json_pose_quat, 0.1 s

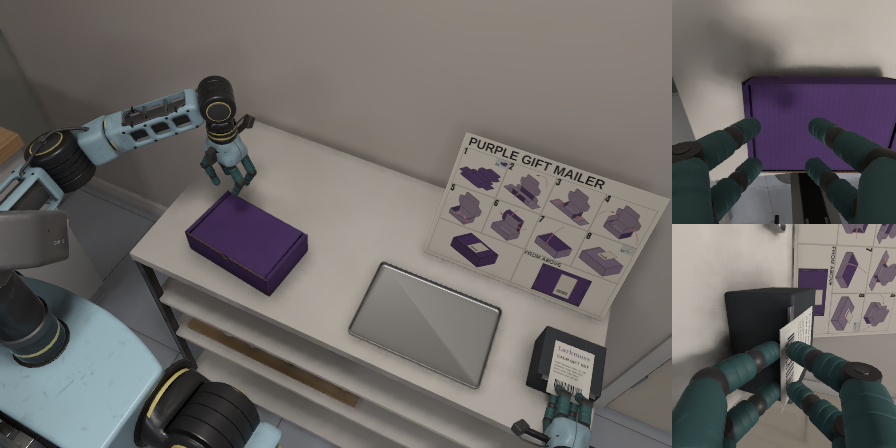R 450 -719 78, 93 3 -35, 35 2 93, 4, tips 19 -9 131, 19 10 131, -19 10 131, -19 -10 131. L 554 69 177, 0 0 -100, -12 -99 0, 36, tips 19 26 131, 19 -26 131, -19 -26 131, -19 26 131. Base. Camera -44 -445 1029, 56 24 -80, 44 -90 3
{"right": {"position": [0.450, -0.719, 0.078], "rotation": [0.396, 0.571, 0.593, 0.407], "gripper": 0.004, "thumb": [0.019, -0.009, 0.131], "index": [0.019, 0.010, 0.131], "middle": [-0.019, 0.010, 0.131], "ring": [-0.019, -0.010, 0.131]}, "left": {"position": [0.554, 0.069, 0.177], "rotation": [0.002, -0.998, 0.062, 0.002], "gripper": 0.036, "thumb": [0.019, 0.026, 0.131], "index": [0.019, -0.026, 0.131], "middle": [-0.019, -0.026, 0.131], "ring": [-0.019, 0.026, 0.131]}, "base": [0.000, 0.000, 0.000]}

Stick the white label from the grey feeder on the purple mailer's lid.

{"right": {"gripper": 0.000, "thumb": [0.019, -0.004, 0.131], "index": [0.019, 0.005, 0.131], "middle": [-0.019, 0.005, 0.131], "ring": [-0.019, -0.005, 0.131]}}
